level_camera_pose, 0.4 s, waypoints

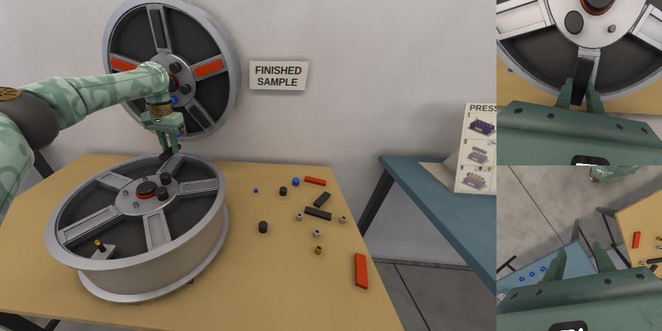R 494 245 18, 0 100 1, -93 0 36, 50. L -255 306 543, -1 100 -1, -97 -1 24, 25. Base. Head 21 34. Camera 527, 0 56 83, 100 0 0
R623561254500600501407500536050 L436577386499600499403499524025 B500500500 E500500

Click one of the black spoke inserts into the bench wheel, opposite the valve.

R623561255 L432584386499600499401499510015
